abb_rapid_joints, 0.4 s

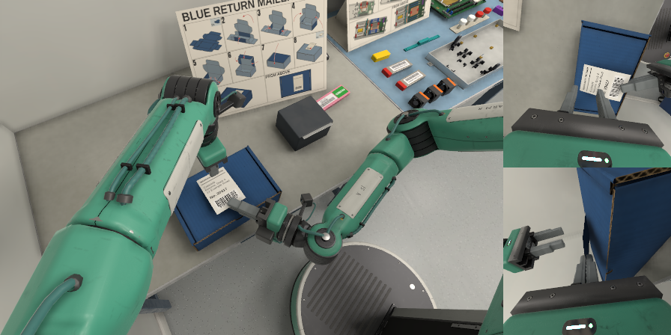R joints 40 4 -89 94 -43 -75 1, 549 162 104, 96 24 -12, -13 3 -99, 0. L joints 97 29 -112 88 97 -71 -49, 641 143 158, 1 0 -100, -96 28 -1, 37. Torso joints 688. Base. Camera 392 295 690, 29 -35 -89, -75 -66 2
T_ROB_R: MoveAbsJ [40.0,4.2,-89.1,94.3,-42.8,-75.4,1.2], vmax, fine, tool0;
T_ROB_R: g_MoveTo 0.2;
T_ROB_L: MoveAbsJ [97.0,28.8,-112.2,88.2,96.7,-71.1,-49.0], vmax, fine, tool0;
T_ROB_L: g_MoveTo 36.9;
Set_torso [688.1];
Set_base [0.0,0.0,0.0];

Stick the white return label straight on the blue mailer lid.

T_ROB_R: MoveAbsJ [39.6,4.1,-90.5,92.4,-43.9,-75.0,3.5], vmax, fine, tool0;
T_ROB_R: g_MoveTo 1.1;
T_ROB_L: MoveAbsJ [94.3,28.0,-115.0,87.9,94.8,-66.9,-48.0], vmax, fine, tool0;
T_ROB_L: g_MoveTo 22.9;
Set_base [-0.1,0.1,0.0];
